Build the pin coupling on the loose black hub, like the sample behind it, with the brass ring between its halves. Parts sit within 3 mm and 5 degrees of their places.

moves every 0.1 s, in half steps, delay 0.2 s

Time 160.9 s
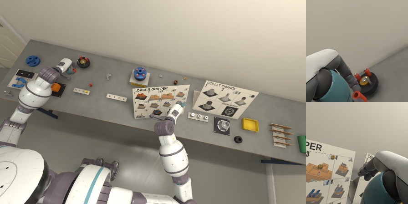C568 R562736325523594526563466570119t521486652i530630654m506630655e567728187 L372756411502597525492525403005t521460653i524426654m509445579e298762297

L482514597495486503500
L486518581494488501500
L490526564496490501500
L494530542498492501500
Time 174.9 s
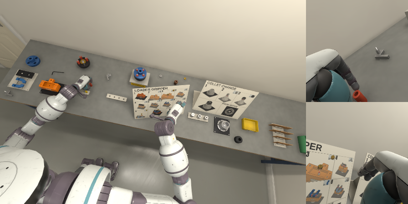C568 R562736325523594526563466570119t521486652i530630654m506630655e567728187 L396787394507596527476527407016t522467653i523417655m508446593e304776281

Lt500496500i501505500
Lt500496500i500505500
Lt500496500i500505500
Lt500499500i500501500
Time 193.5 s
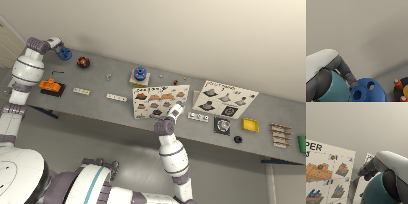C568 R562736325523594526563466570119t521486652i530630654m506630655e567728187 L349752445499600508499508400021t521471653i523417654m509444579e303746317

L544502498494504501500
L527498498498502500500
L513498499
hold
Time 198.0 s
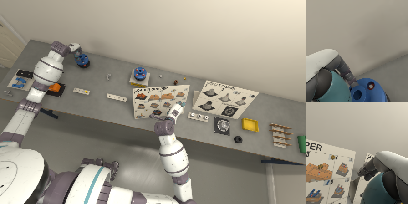C568 R562736325523594526563466570119t521486652i530630654m506630655e567728187 L374767447502600500497501400021t521471653i523417654m509444579e321749324

L500506500
L500506498
L500506498
L500508498
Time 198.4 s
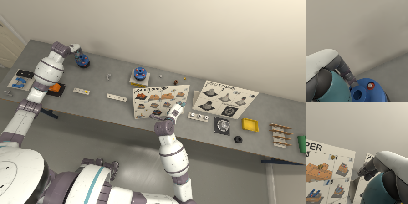C568 R562736325523594526563466570119t521486652i530630654m506630655e567728187 L374769447502600500497501400021t521471653i523417654m509444579e321750324

L500506500
L500504500
L500500500
L500502500
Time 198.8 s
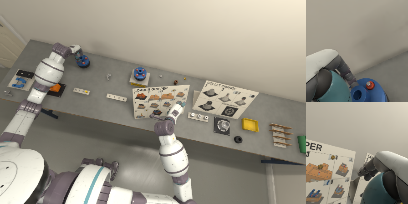C568 R562736325523594526563466570119t521486652i530630654m506630655e567728187 L374771447502600500497500400021t521471653i523417654m509444579e321751323

hold
hold
L502504500t502480495i503518495
Lt501492499i501507499
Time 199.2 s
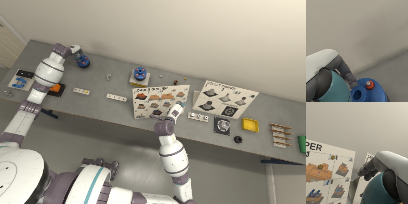C568 R562736325523594526563466570119t521486652i530630654m506630655e567728187 L374772447502600501497501400021t521471653i523417654m509444579e321751323

Lt500501500i500499500
L500502500
Lt500501500
Li500500499
L500500500t501502500i500498500
Lt501506500i499493500m500501503
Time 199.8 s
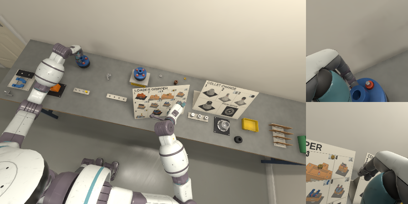C568 R562736325523594526563466570119t521486652i530630654m506630655e567729187 L375772447502600501497501400024t520474654i523414654m509444579e322751323

Lt501508499i499490500m500501508
Lt500504500i499493500m500502509
Lt500501500m500501509
Lm500500506
hold
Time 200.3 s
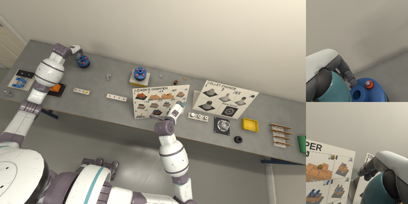C568 R562736325523594526563466570119t521486652i530630654m506630655e567728187 L375772447502600501497501400035t521480653i521405654m509446586e322751323

Lm500499502
hold
L500498500
hold
L500494500
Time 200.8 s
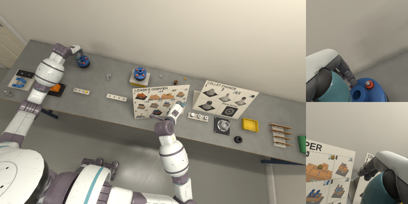C568 R562736325523594526563466570119t521486652i530630654m506630655e567728187 L375772447502600501497501400034t521480653i521405654m509446592e322751323

L500492498502500500500
L500482498506500501500
L500474498510500500500
L499458494514500501500
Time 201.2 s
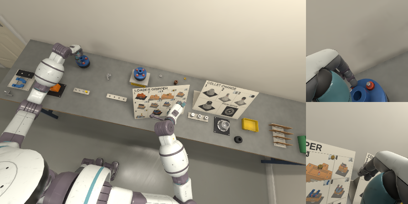C568 R562736325523594526563466570119t521486652i530630654m506630655e567728187 L375771447502600501497501400034t521480653i521405654m509445592e321751323

L495448486516500502500
L487438468520500501500
L481436450520500501500e445510464
L476442440514498501500
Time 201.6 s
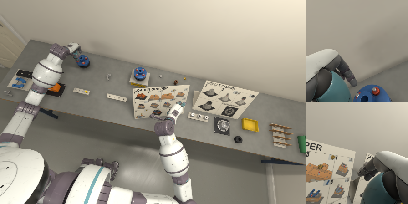C568 R562736325523594526563466570119t521486652i530630654m506630655e567729187 L374761446501599512497512401034t521480653i521405654m509445592e318752321

L476450440
L479466450
L483472461
L488480472
